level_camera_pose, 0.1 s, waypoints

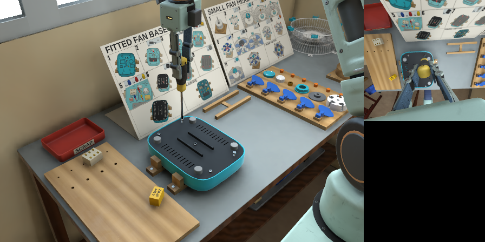R -6 446 849, 0 100 0, 58 0 82, 31. Base. Camera 1469, -1 59 81, 100 1 0
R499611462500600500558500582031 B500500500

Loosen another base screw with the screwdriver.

R499611463500600500541500591022
